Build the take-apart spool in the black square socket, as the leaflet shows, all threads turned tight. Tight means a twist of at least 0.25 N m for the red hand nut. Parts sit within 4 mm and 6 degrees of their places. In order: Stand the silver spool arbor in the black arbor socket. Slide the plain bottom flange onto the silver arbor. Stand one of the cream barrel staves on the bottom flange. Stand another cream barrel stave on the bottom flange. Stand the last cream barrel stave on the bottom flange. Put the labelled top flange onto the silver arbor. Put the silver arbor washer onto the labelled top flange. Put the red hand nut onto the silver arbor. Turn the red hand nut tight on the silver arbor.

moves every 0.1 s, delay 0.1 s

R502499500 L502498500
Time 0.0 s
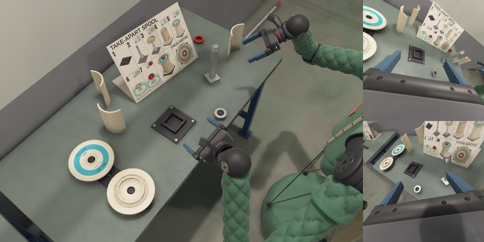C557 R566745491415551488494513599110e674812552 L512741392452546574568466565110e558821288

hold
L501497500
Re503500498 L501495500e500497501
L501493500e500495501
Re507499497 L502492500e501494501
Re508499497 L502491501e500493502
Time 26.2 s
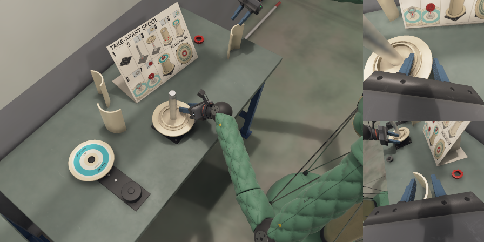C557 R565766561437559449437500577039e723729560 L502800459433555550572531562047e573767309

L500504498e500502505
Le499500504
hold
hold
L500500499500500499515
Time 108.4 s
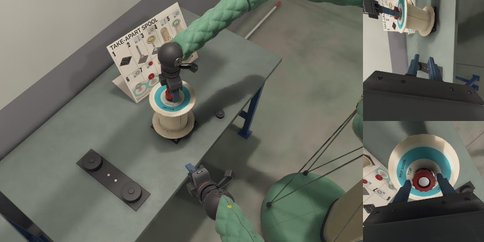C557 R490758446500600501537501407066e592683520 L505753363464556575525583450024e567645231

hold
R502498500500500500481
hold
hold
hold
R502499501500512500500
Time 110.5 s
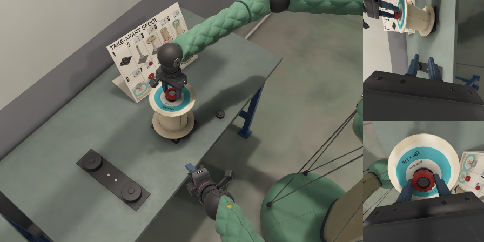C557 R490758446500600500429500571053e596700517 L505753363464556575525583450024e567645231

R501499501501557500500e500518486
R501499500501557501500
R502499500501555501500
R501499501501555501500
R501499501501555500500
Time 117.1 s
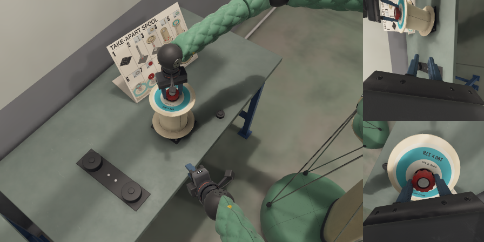C557 R490759446501600500401501489054e594693519 L505753363464556575525583450024e567645231

R501499501500556501500
R501499501501556501500
R502499500501555501500e499516489
R502499500501556501500
R501499501501557501500
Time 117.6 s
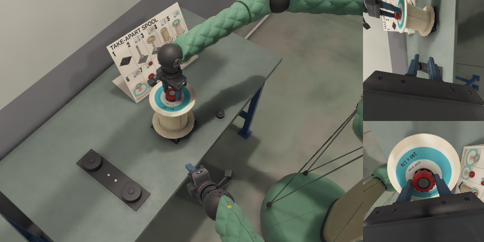C557 R490759446500600500430500572054e595698518 L505754363464556575525583450024e567645231

R501499501501555501500
R501499501501556501500e500517486
R502499500501555501500
R501499500501556500500
R501499501501556500500
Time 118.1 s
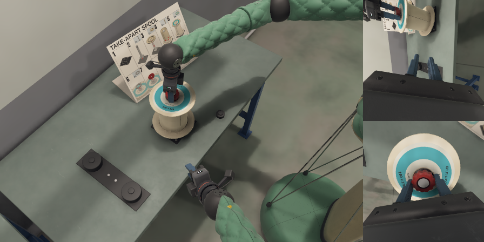C557 R490759446500600500533500595054e598708514 L505753363464556575525583450024e567645231

R502499501501556500500e499518483
R502499501501555500500
R502499500501557500500
R501499501501555500500
R501499500500556500500
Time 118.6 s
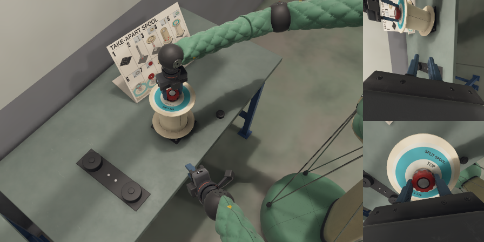C557 R490759446499600500597500522054e600718509 L505753363464556575525583450024e567645231

R502499500500555500500e500519477
R502499500500557500500
R501499500500544500512
R501499500500523500500
hold
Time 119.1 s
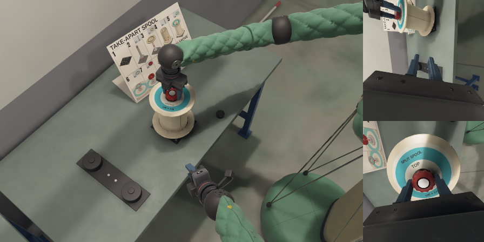C557 R490759446500600501585500447054e602726503 L505753363464556575525583450024e567645231

hold
R502498500500487500500
R502498500500465500500
R502498500500448500500
R502497501499443500500
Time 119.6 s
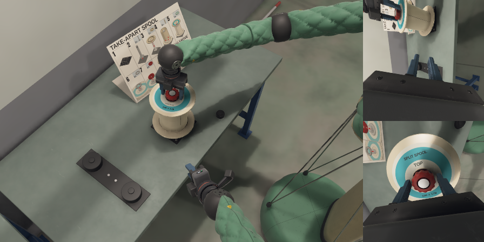C557 R490760446500600501599500486066e601721506 L505754363464556575525583450024e567645231

R502498501499443500500e491481507
R501498501500441500500
R501498499500442500500
R501497500500441500500
R502498500500443500500
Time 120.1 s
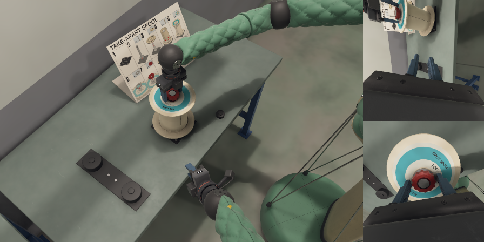C557 R490760446500600501562499578066e598711513 L505753363464556575525583450024e567645231

R502498501500443500500e491484500
R502498501499443499500
R502498500499442499500
R501497500500441500500
R501498500500441500500
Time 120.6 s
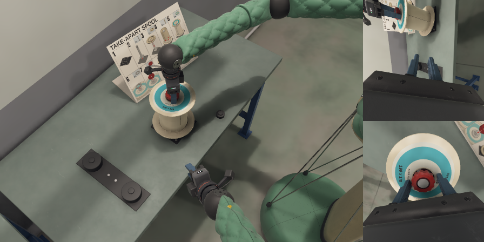C557 R490760446500600501474500597066e597704516 L505753363464556575525583450024e567645231

R502498500500442500500
R502498500499442500500e493490496
R502498500499442500500
R501498501500441500500
R501497501500442500500
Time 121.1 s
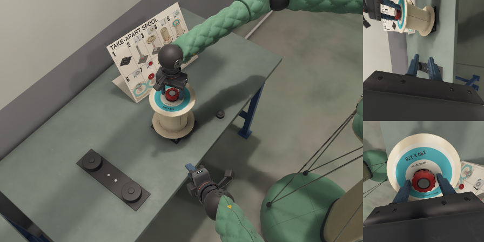C557 R490760446500600501401499516066e595694519 L505753363464556575525583450024e567645231

R502499500500442500500
R502498500500442500500
R502498500500442499500e494493493
R501498501500443499500
R501498501500441500500
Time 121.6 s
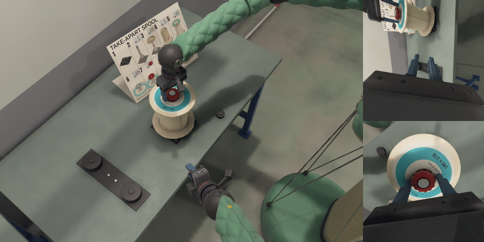C557 R490760446500600501437501422066e593688519 L505753363464556575525583450024e567645231

R501498500500442500500
R502499500500442500500
R502498500500454500500
R502498500500477500500
hold
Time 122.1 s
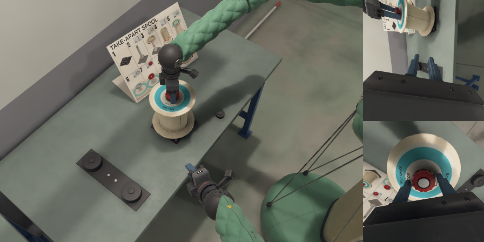C557 R490760446500600501515501401066e592683520 L505753363464556575525583450024e567645231

hold
hold
R502498501500500500481
hold
hold
hold
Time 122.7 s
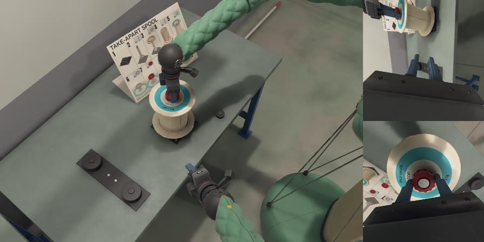C557 R490760446500600501515501401053e592683520 L505753363464556575525583450024e567645231

R501498500500512500500
R501498500500534500500
R501498500500550500500e499514491
R501499501500555501500
R501498501500555501500
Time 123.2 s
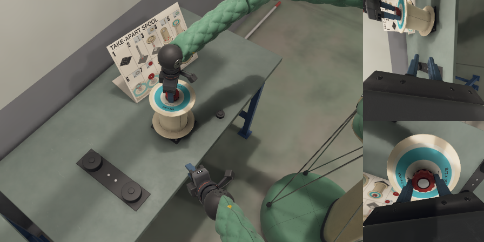C557 R490760446500600501465501406053e593687520 L505753363464556575525583450024e567645231

R501499501500555501500
R502499500500557501500
R502499500500556501500
R501498501500555501500
R501498501500556501500e500517490
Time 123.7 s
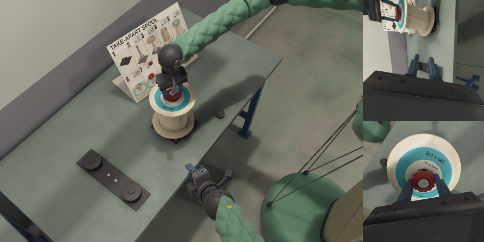C557 R490760446500600501402500478053e594692519 L505753363464556575525583450024e567645231

R501499500500556501500
R502499500500556501500
R502499500500556501500
R501499501500555501500
R501499500500555501500
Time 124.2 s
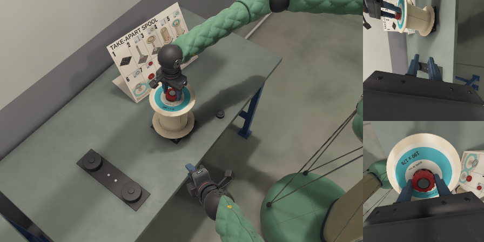C557 R490760446501600500429500571053e596699517 L505753363464556575525583450024e567645231

R501499501501556501500
R501499501501556501500e500518486
R501499501501555501500
R502499500501555501500
R502499500501556501500
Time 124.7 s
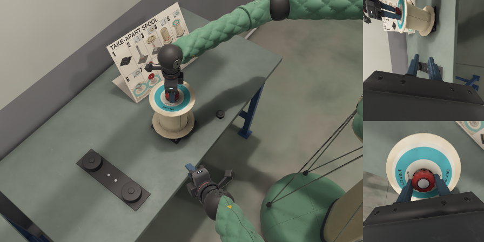C557 R490760446500600500511500599053e597706515 L505753363464556575525583450024e567645231

R501499501500552500500
R501499501500544500500
R502499501500533500500
R502499500500523500500e498509488
R502499500500517500500
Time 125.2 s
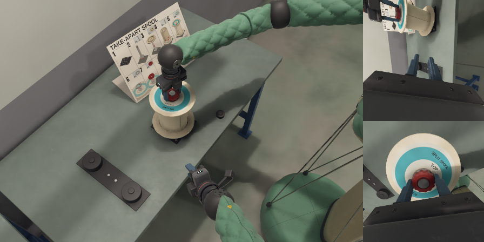C557 R490760446500600500583500555053e599714511 L505753363464556575525583450024e567645231

R501499501500515500500
R501499501500514500500
R501499500500515500500
R502499500500512500500
hold
